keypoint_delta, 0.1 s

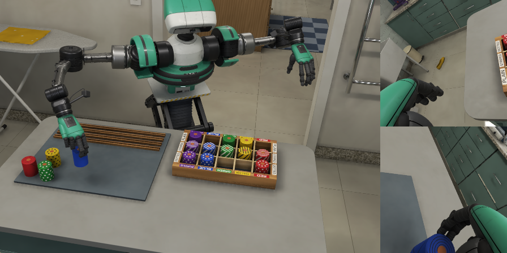R -387 907 1202, 0 100 0, 59 0 -81, 46, tips 15 15 124, 24 76 125, 6 75 125, -10 40 59, -21 39 53. L 465 764 1549, 0 100 0, -35 0 94, 96, tips 15 12 123, 21 -106 124, 4 -106 125, -13 -107 122, -28 -104 102. Base. Camera 1057, 1 55 83, 100 -2 0

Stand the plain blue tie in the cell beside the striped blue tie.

R547488519509500489492500513t501513498i499495499m500492498r500501499l500500499 L500500500 B500500500
